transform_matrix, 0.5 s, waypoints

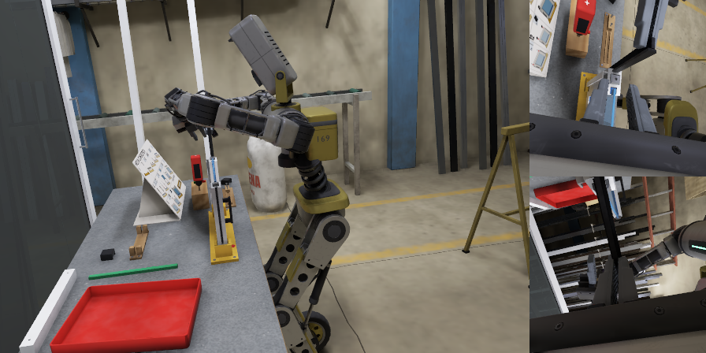R 314 -203 1093, 1 97 -25, -100 1 0, 4. L 352 -123 1096, -29 -59 -75, -95 11 28, 24. Base. Camera 307 1520 1436, -11 -95 -31, -99 14 -8
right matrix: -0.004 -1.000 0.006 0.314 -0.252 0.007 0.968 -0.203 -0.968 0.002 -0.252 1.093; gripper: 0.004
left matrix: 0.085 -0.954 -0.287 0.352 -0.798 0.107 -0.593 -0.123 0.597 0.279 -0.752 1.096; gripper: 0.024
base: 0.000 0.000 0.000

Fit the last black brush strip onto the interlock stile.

right matrix: -0.005 -1.000 0.007 0.314 -0.255 0.008 0.967 -0.203 -0.967 0.003 -0.255 1.006; gripper: 0.000
